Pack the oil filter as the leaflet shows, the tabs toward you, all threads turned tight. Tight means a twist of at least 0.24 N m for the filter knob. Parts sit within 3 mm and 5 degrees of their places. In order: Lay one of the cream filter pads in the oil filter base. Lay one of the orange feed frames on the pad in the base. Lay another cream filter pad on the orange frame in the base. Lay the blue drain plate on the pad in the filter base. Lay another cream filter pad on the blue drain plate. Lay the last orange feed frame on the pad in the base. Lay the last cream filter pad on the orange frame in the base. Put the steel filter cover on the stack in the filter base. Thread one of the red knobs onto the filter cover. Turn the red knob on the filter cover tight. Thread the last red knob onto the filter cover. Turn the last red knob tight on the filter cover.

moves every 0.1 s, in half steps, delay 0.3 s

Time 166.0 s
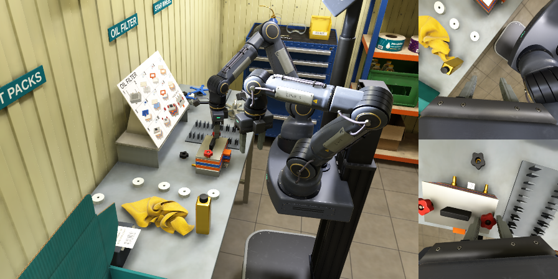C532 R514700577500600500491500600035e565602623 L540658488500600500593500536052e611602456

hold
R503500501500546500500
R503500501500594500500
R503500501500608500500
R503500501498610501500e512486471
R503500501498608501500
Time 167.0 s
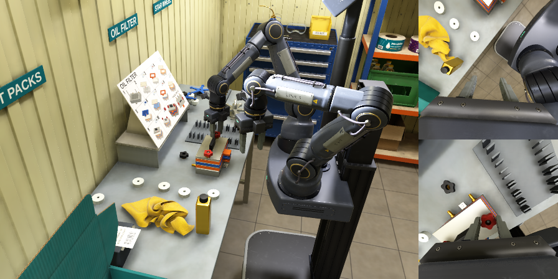C532 R514700578500600500589500545035e568598615 L540658488500600500593500536052e611602456

R500500500500610500500
R500500500500610500500
R500500500500610500500
R501500502498610501500
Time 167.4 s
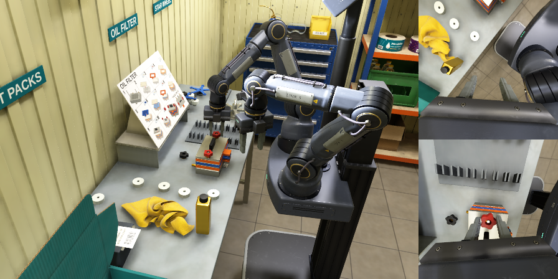C532 R514700578500600500593500464035e570597610 L540658488500600500593500536052e611602456

R501500502498610501500
R501500502500612500500
R499500503500610500500
R499500503500610500500e509494464
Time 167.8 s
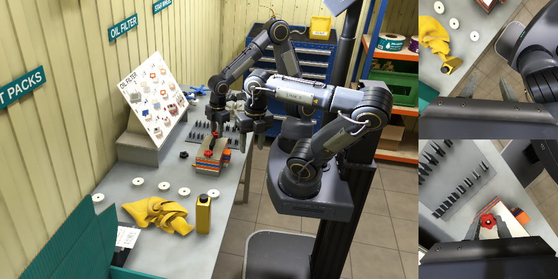C532 R514700577500600500536500407035e571595605 L540658488500600500593500536052e611602456

R499500503500608500500
R499500503501608502500
R499500503501610502500
R499500503498610501500
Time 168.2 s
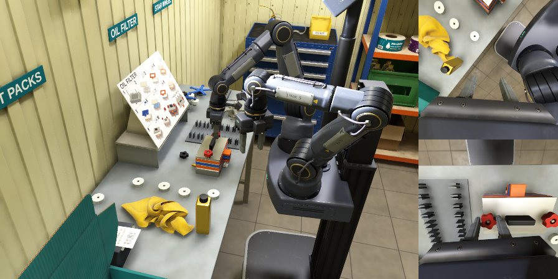C532 R514700577500600500455500411035e573594597 L540658488500600500593500536052e611602456

R499500503498612501500
R501500502501610502500
R501500504501610502500
R501500504500610500500
